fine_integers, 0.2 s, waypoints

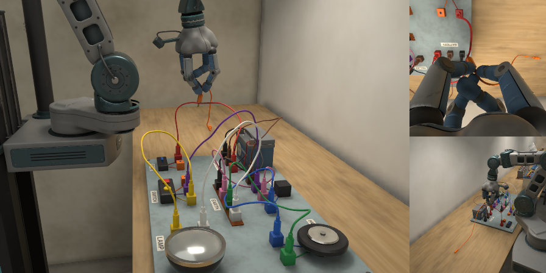R 408 -67 1065, 15 8 -99, 65 75 16, 0, tips 0 -20 157, 10 0 157, 0 -23 109, -10 0 157. Base. Camera 251 -1026 1247, 16 93 -32, 99 -17 1
40777,-6706,106507,10632,28273,1957,0,0,-1984,15722,1002,0,15718,0,-2291,10940,-987,0,15705,0,0,0

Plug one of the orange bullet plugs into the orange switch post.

38633,-12485,106316,12224,27215,2826,0,0,-1994,15723,756,0,15560,0,-2320,10984,-730,0,15552,-2,0,-2
